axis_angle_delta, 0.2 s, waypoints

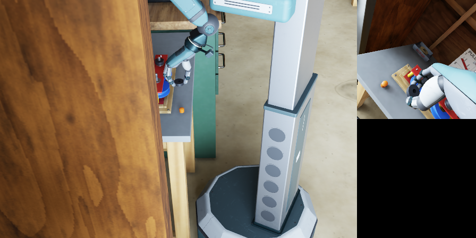R 273 166 946, 0 0 -100, 83 56 0, 27, tips 15 24 124, 24 66 125, 6 66 125. Base. Camera -408 1299 1847, 40 -66 -63, -87 -48 -6

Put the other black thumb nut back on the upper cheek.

position: 3.2 0.4 3.6; rotation: 0.00 0.00 -1.00 2.5; gripper: 1.3; thumb: 0.1 1.3 -0.3; index: -0.1 -0.8 -0.2; middle: 0.0 -0.6 -0.2
base: 0.0 0.0 0.0
